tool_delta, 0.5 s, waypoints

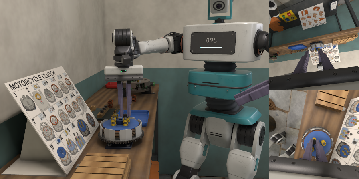R -38 258 859, 0 100 0, -100 0 1, 13. L 331 199 784, -83 50 26, -30 0 -95, 40. Base. Camera 1196, 0 20 98, 100 2 0

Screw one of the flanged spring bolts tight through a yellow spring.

R499500500499500632487 L500500500 B500500500
